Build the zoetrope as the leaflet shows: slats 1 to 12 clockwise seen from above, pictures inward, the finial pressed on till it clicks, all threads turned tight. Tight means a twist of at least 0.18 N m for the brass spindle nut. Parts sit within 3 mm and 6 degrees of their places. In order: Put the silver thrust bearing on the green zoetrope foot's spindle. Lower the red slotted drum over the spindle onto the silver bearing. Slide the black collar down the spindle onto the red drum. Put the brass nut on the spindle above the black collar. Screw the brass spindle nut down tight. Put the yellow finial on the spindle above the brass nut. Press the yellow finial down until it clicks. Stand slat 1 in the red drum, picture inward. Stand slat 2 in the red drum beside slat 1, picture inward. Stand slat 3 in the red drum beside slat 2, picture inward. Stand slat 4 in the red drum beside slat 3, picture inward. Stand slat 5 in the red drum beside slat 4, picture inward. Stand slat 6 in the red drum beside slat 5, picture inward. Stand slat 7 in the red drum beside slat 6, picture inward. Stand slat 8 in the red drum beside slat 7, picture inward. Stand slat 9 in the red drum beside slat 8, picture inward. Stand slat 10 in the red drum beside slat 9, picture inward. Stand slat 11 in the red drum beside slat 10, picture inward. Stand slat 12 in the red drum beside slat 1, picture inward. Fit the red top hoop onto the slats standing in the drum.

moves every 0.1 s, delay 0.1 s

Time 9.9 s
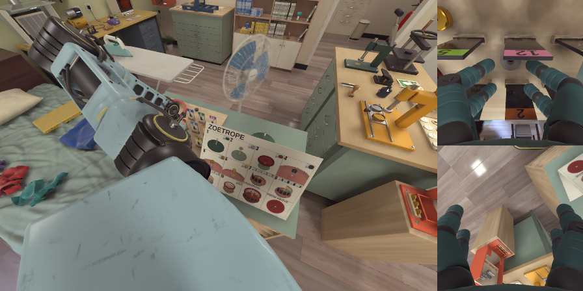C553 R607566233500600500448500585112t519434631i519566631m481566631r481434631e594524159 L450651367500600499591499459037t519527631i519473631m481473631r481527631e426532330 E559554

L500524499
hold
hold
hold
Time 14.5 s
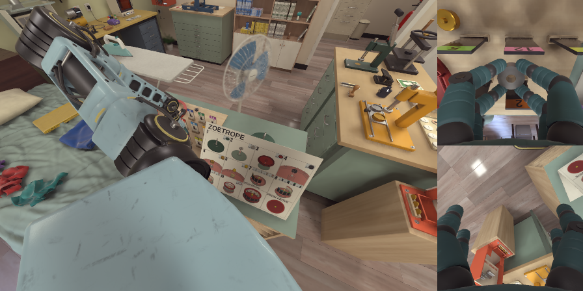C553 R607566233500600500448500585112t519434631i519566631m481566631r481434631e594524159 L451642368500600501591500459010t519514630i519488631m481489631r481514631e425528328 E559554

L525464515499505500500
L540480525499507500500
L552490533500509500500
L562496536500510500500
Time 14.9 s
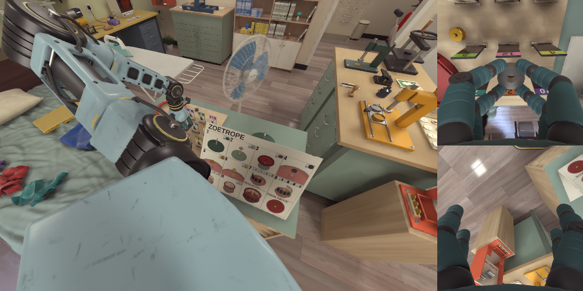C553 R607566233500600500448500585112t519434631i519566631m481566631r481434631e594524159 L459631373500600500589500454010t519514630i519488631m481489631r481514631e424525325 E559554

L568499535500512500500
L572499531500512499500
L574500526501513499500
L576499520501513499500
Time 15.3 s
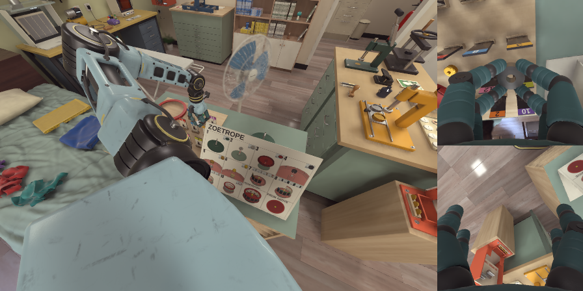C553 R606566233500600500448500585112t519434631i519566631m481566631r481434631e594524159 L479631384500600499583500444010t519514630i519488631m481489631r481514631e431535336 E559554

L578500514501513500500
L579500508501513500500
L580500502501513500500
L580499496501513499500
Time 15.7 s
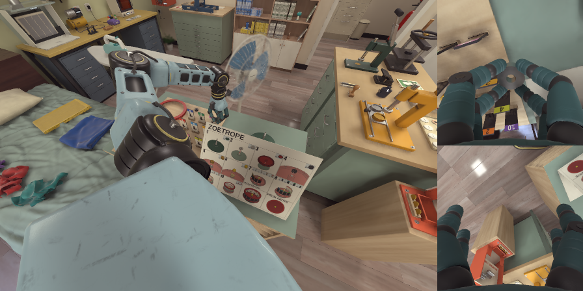C553 R606566233500600500448500585112t519434631i519566631m481566631r481434631e594524159 L503631389500600499574500433010t519514630i519488631m481489631r481514631e442550345 E559554

L580499490501513499500e556538513
L579499483502513499500
L577499478502513500500
L576499472502513500500
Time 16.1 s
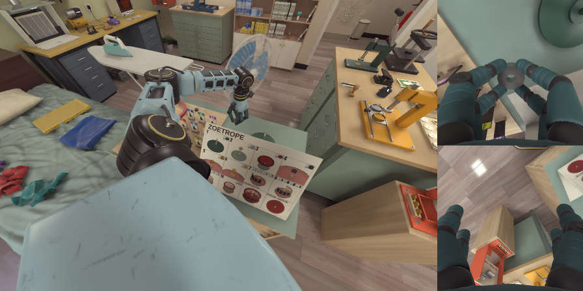C553 R606566233500600500448500585112t519434631i519566631m481566631r481434631e593524159 L527631386500600499564499423010t519514630i519488631m481489631r481514631e458563350 E559554

L573499469501512500500
L566500467501511500500
L557501469501510499500
L541506476
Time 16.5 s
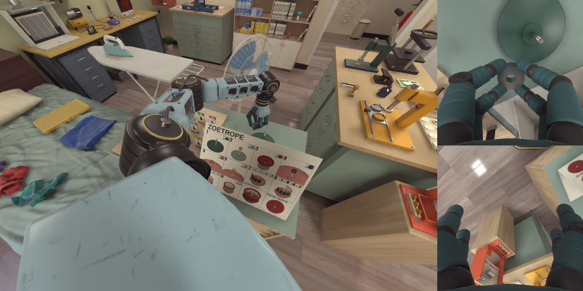C553 R606566233500600500448500585112t519434631i519566631m481566631r481434631e593524159 L551631376499600500553500415010t519514630i519488631m481489631r481514631e479570350 E559554

L526510484500505499500
L513510492
L506507496
hold
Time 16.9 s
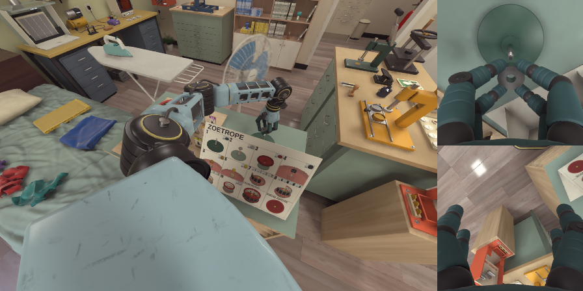C553 R606566233500600500448500585112t519434631i519566631m481566631r481434631e593524159 L557634373500600500549500413010t519514630i519488631m481489631r481514631e484572348 E559554

hold
hold
hold
Le501495501
Le502488504
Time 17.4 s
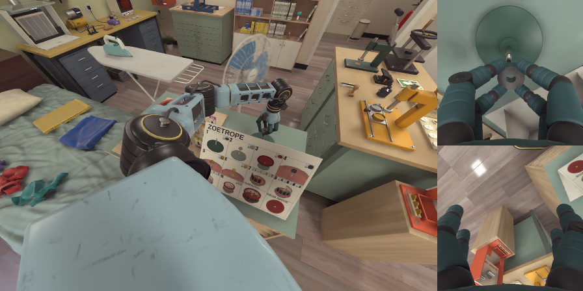C553 R606566233500600500448500585112t519434631i519566631m481566631r481434631e593524159 L558635372500600500549500413010t519514630i519488631m481489631r481514631e485572348 E559554

Le502482505
Le503477506
Le503476505
Le506474505
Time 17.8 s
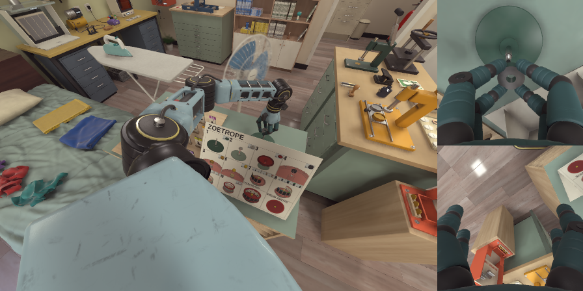C553 R606566233500600500448500585112t519434631i519566631m481566631r481434631e593524159 L558635372500600500549500413010t519514630i519488631m481489631r481514631e485568349 E559554

Le505478503
hold
hold
hold
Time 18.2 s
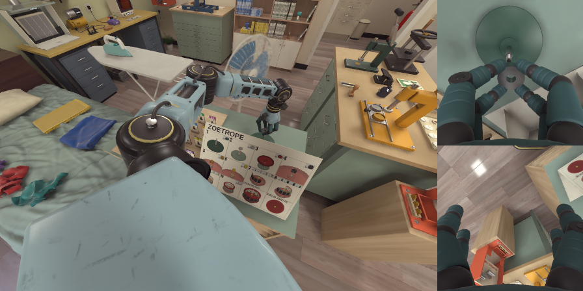C553 R606566233500600500448500585112t519434631i519566631m481566631r481434631e593524159 L558635372500600500549500413010t519514630i519488631m481489631r481514631e486561351 E559554

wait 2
L499499499
L500500500
L502501501
L503502503
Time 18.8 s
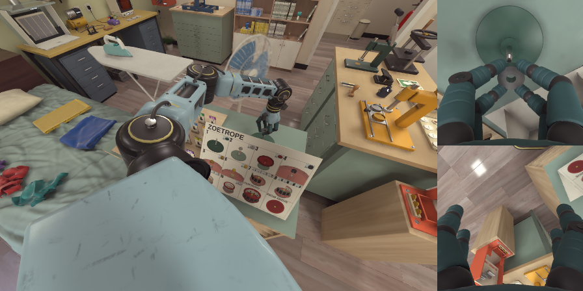C553 R606566233500600500448500585112t519434631i519566631m481566631r481434631e593524159 L558635373500600500549500413010t519514630i519488631m481489631r481514631e487560351 E559554

L504502504
L504503504
L505503504
L505503503501500500500
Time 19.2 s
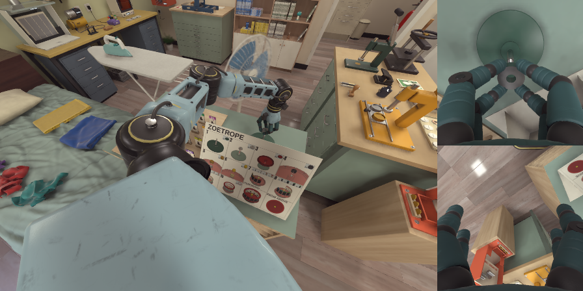C553 R606566233500600500448500585112t519434631i519566631m481566631r481434631e593524159 L559636374500600500549500413010t519514630i519488631m481489631r481514631e489561350 E559554

L504504502
L502505501
L500506500
L499507500t499494498i501510496m501510496r501491497
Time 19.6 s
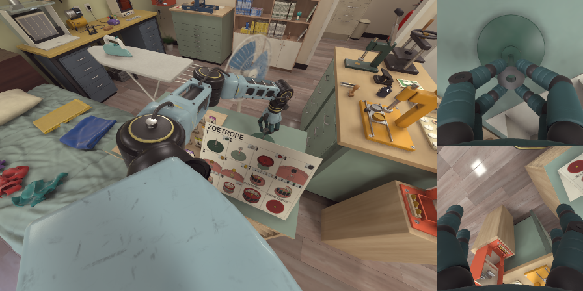C553 R606566233500600500448500585112t519434631i519566631m481566631r481434631e593524159 L561638375500600500549500413010t519514630i519488631m481489631r481514631e491562350 E559554

L499507500
L499507500
L499507499
L499507499
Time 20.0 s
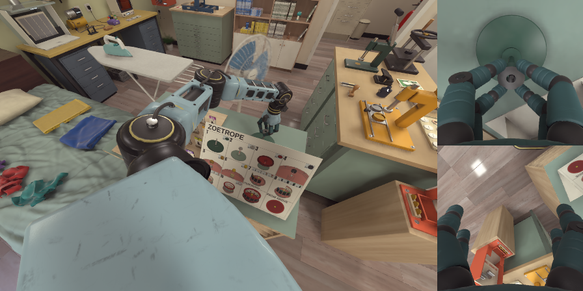C553 R606566233500600500448500585112t519434631i519566631m481566631r481434631e593524158 L561640375500600500549500413010t519514630i519488631m481489631r481514631e492563349 E559554

L499507499
L499507499
L499507499
L499507499
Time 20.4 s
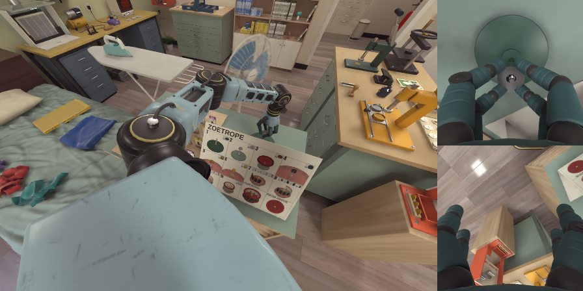C553 R606566233500600500448500585112t519434631i519566631m481566631r481434631e593524159 L561643375500600500549500413010t519514630i519488631m481489631r481514631e492564349 E559554

L500507499
L500506499
L499499499
hold
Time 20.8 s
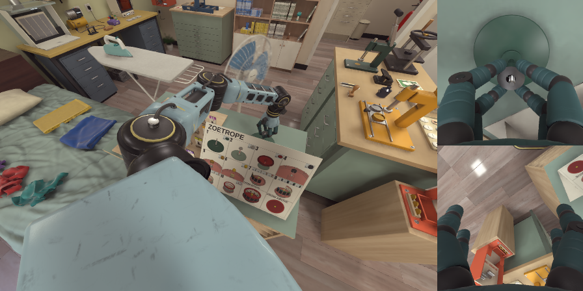C553 R606566233500600500448500585112t519434631i519566631m481566631r481434631e594524159 L561644376500600500549500413010t519514630i519488631m481489631r481514630e493565349 E559554

hold
hold
hold
hold
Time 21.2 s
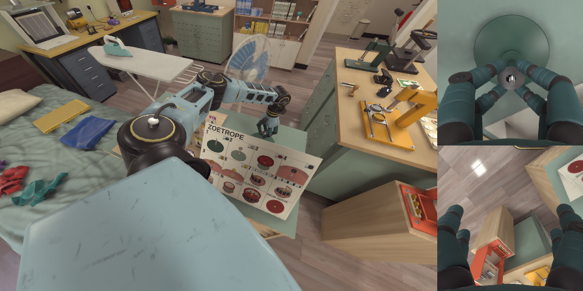C553 R606566233500600500448500585112t519434631i519566631m481566631r481434631e593524159 L561644375500600500549500413010t519514630i519488631m481489631r481514631e493565349 E559554

L499498499
L500497499
L499497499
L499497498
L498499498
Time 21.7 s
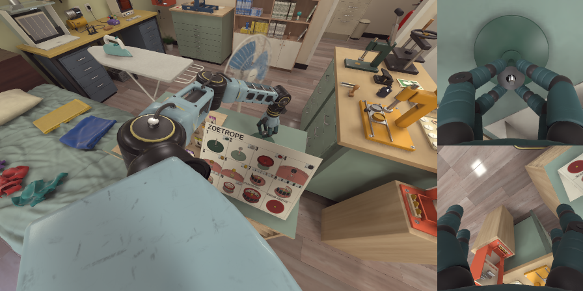C553 R606566233500600500448500585112t519434631i519566631m481566631r481434631e593524159 L561643375500600500549500413010t519514630i519488631m481489631r481514631e492564349 E559554

L498502498
L498505499
L499506499
L499506499
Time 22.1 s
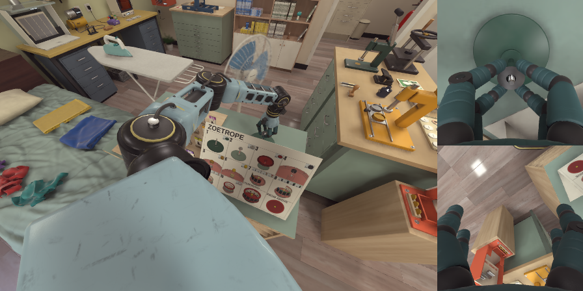C553 R606566233500600500448500585112t519434631i519566631m481566631r481434631e593524159 L561644375500600500549500413010t519514630i519488631m481489631r481514631e492565349 E559554

hold
hold
hold
hold
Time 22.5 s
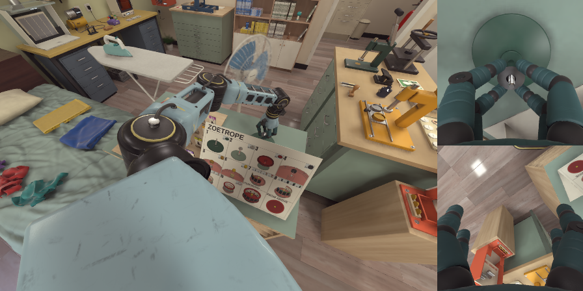C553 R606566233500600500448500585112t519434631i519566631m481566631r481434631e593524159 L561646375500600500549500413010t519514630i519488631m481489631r481514631e493565348 E559554

L499506499
L499513499
L499520499
L499523499
L499521499
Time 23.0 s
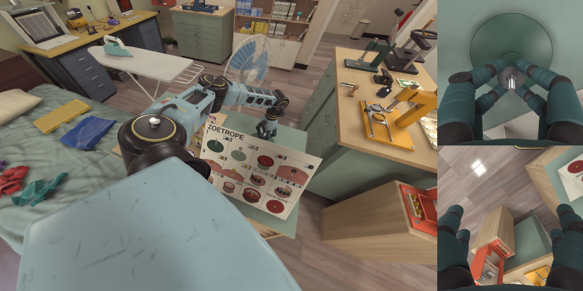C553 R606566233500600500448500585112t519434631i519566631m481566631r481434631e593524159 L561649375500600500549500413010t519514630i519488631m481489631r481514631e494567348 E559554

L499517499
L499510499
hold
hold
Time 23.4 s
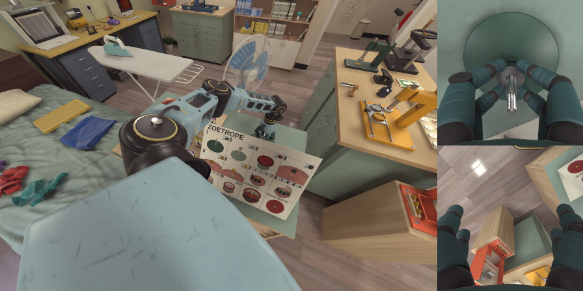C553 R606566233500600500448500585112t519434631i519566631m481566631r481434631e593524159 L561655375500600500549500413010t519514630i519488631m481489631r481514631e496570346 E559554

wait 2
Lt500497499i500505498m500505498r500495498
Lt500501500i500501500m500501500r500501500
Lt500502500i500498500m500498500r500502500
Lt500504500i500496500m500496500r500504500
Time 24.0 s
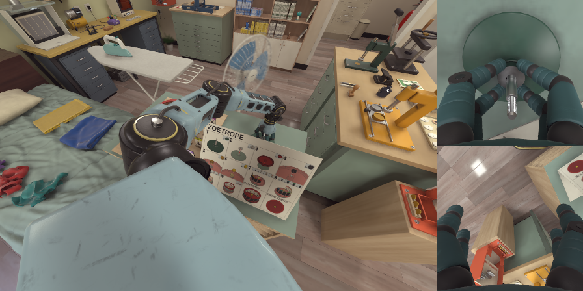C553 R606566233500600500448500585112t519434631i519566631m481566631r481434631e593524159 L561655375500600500549500413012t519516631i519487631m481488631r481515631e496570346 E559554

Lt500507500i500490500m500490500r500507500
Lt500507500i500490500m500489500r500507500
Lt500503500i500494500m500493500r500504500
Li500498500m500498500
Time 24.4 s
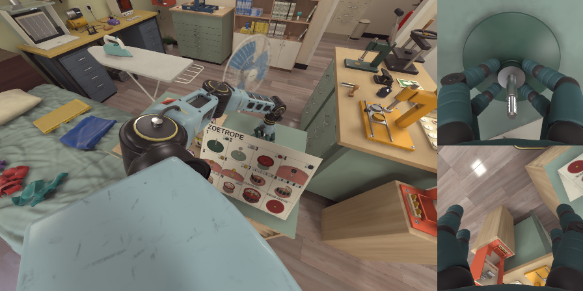C553 R606566233500600500448500585112t519434631i519566631m481566631r481434631e593524159 L561655375500600500549500413028t519523631i519478631m481479631r481522631e496570346 E559554

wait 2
L499488499
L499474499
L499455499
L499442499t500505500i500495500m500495500r500505500
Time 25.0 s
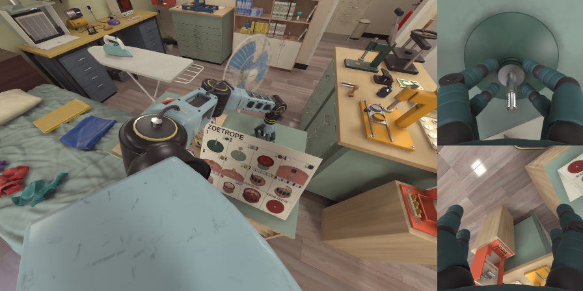C553 R606566233500600500448500585112t519434631i519566631m481566631r481434631e593524159 L560653375500600501549500413029t519522631i519478631m481478631r481522631e495569347 E559554

L495440500500499500500
L489446502499498500500i500496500
L475461505499495501500
L461476509499492501500
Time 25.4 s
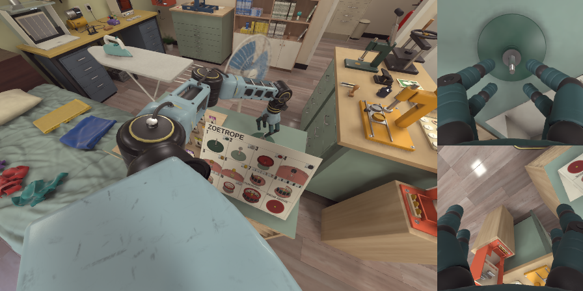C553 R606566233500600500448500585112t519434631i519566631m481566631r481434631e593524159 L560636375501600501550500413037t519527631i519473631m481474631r481527631e489561350 E559554

L445489513500489501500
L434497515500486500500
L426501516499485500500
L423502515499484500500
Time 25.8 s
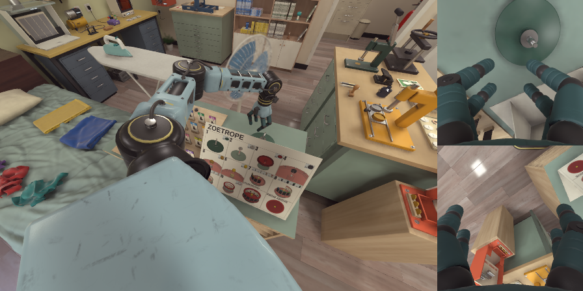C553 R606566233500600500448500585112t519434631i519566631m481566631r481434631e593524159 L546630379500600501558501419038t519527631i519473631m481473631r481527631e475558353 E559554

L422503514499484501500
L422503512499484501500
L422503511500484501500
L422503509500484500500
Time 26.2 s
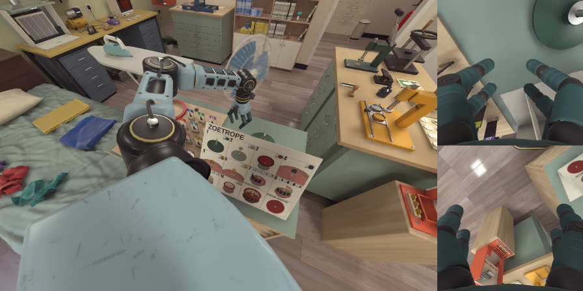C553 R606566233500600500448500585112t519434631i519566631m481566631r481434631e593524159 L523631383500600500571500429038t519527631i519473631m481473631r481527631e456555351 E559554

L421503507500483500500
L421503505499483500500
L421503504499483501500
L422503503500484501500e461486474
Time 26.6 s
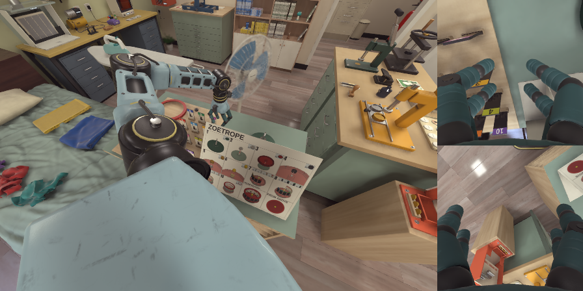C553 R606566233500600500448500585112t519434631i519566631m481566631r481434631e594524159 L499633386501600500582500443038t519527631i519473631m481473631r481527631e440551344 E559554

L422502501500484501500e463488472
L422502499500484501500e465489470
L422503497500484500500
L421503495500484500500
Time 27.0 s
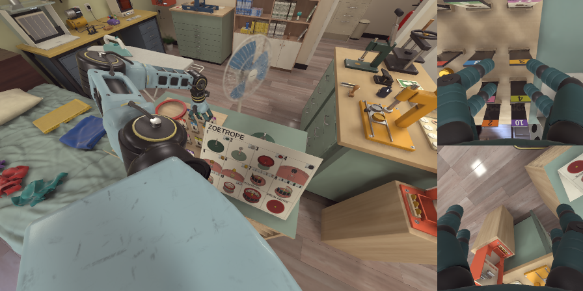C553 R606566233500600500448500585112t519434631i519566631m481566631r481434631e594524159 L476634388500600500591500458038t519527631i519473631m481473631r481527631e428546336 E559554

L422503494500484500500
L422503492500484500500e478491472
L422503491500484501500e480493472
L422503490500483501500e482496473
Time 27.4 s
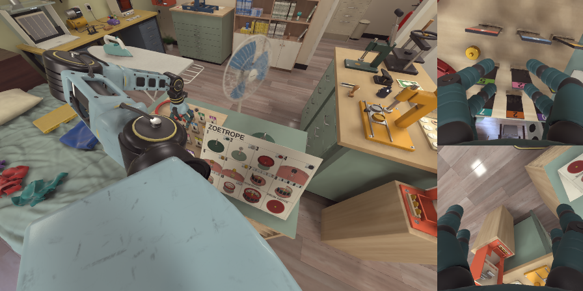C553 R607566233500600500448500585112t519434631i519566631m481566631r481434631e594524159 L452635386501600500597499474038t519527631i519473631m481473631r481527631e420543327 E559554

L422503488500483501500e484498475
L423503486500484500500e486499477
L423503484500484500500e487502478
L423503482500484500500e489503480
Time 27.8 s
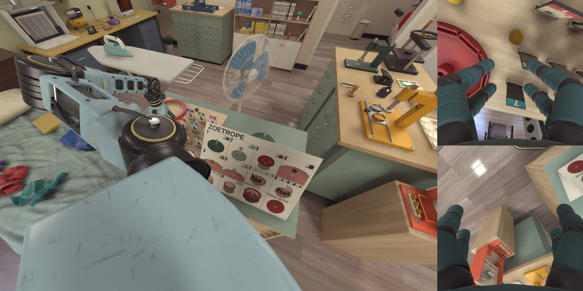C553 R607566233500600500448500585112t519434631i519566631m481566631r481434631e594524159 L428636384500600500600500492038t519527631i519473631m481473631r481527631e415542319 E559554

L425503481500484501500e490507482
L428502481500485501500e492508485
L440502483500488501500e494508487
L454501487500491501500e496508492
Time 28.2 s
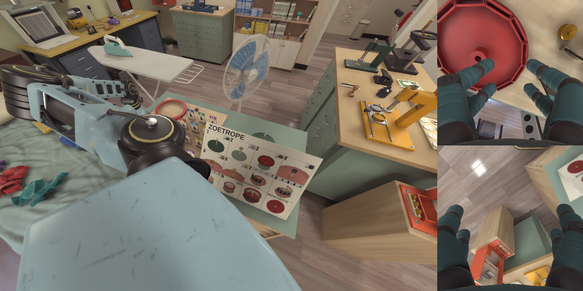C553 R607566233500600500448500585112t519434631i519566631m481566631r481434631e594524159 L405637379501600500600499508038t519527631i519473631m481473631r481527631e412543313 E559554

L472501492
L485500495500497501500
hold
hold
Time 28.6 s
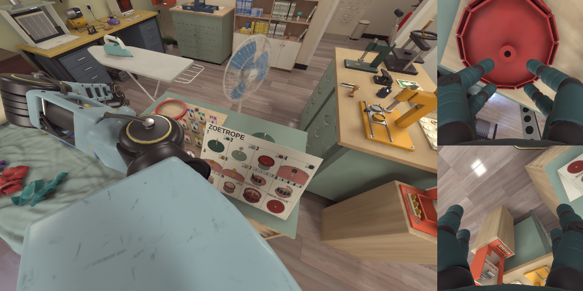C553 R607566233500600500448500585112t519434631i519566631m481566631r481434631e594524159 L394638376500600500599500516038t519527631i519473631m481473631r481527631e411546311 E559554

hold
hold
L500506501
L499515504
L498529506
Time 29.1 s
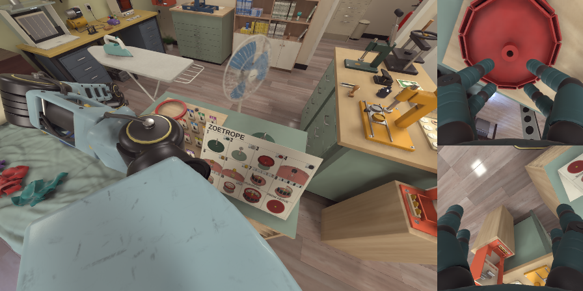C553 R607566233500600500448500585112t519434631i519566631m481566631r481434631e594524159 L393638376500600500599500517038t519527631i519473631m481473631r481527631e411546311 E559554

L498539508
L499543507
L499540504t500496500i500505500m500505500r500495500
L500531502
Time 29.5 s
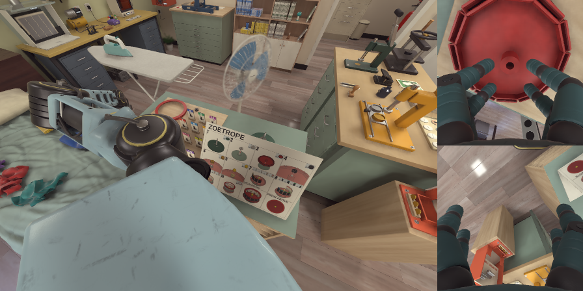C553 R607566233500600500448500585112t519434631i519566631m481566631r481434631e594524159 L392649378500600499599500517038t519527631i519473631m481473631r481527631e413553316 E559554

L500522500t500496500i500505500m500505500r500495500
L500513499t500496500i500505500m500505500r500495500
Lt500496500i500505500m500505500r500495500
Lt500496500i500505500m500505500r500495500
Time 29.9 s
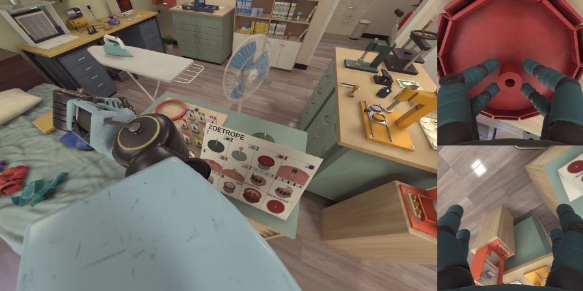C553 R607566233500600500448500585112t519434631i519566631m481566631r481434631e594524159 L392657378500600500599500517028t519523631i519478631m481479631r481522631e416560319 E559554

Lt500496500i500505500m500505500r500495500
Lt500496500i500505500m500505500r500495500
Lt500496500i500505500m500505500r500495500
Lt500496500i500505500m500505500r500495500
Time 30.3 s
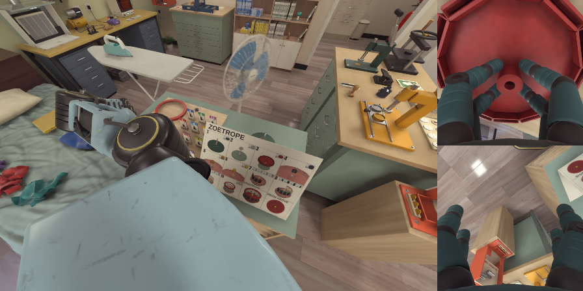C553 R607566233500600500448500585112t519434631i519566631m481566631r481434631e594524159 L392658379500600500599500517017t519517631i519484631m481484631r481516631e416560320 E559554

Lt500496501i500505500m500500499r500495500
Lt500496501i500505500m500499500r500499500
Lt500495501i500505500r500501500
Lt500494500i500501500
